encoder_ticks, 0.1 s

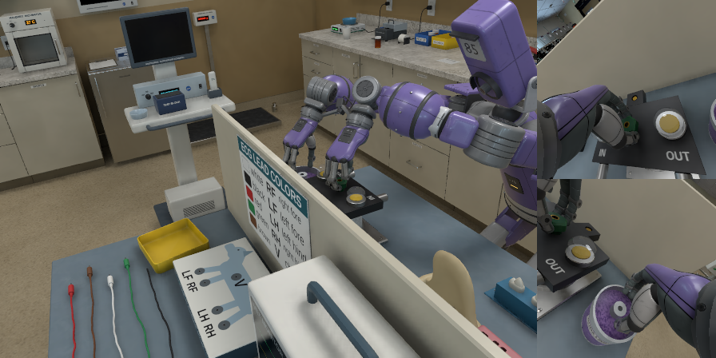R joints 132 45 -73 84 -101 78 -158, 642 -199 123, 0 0 -100, 96 29 0, 49, tips 15 15 125, 24 79 125, 6 79 125, -10 40 66. L joints 146 6 -87 68 70 -100 82, 625 -6 161, 0 0 -100, -90 -44 0, 26, tips 21 -26 124, 23 -69 125, 5 -67 124, -10 -40 63. Torso joints 300. Base. Camera 1083 816 679, -28 -84 -47, -93 36 -10
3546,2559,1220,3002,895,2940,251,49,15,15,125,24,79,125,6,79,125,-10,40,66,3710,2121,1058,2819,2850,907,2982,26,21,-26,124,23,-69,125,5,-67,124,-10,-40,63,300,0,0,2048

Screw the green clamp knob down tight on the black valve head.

3545,2559,1219,3001,895,2938,250,49,15,15,125,24,79,125,6,79,125,-10,40,66,3687,2195,1095,2898,2862,1017,2793,11,19,-62,109,21,-50,119,5,-51,118,-10,-40,61,301,0,0,2048
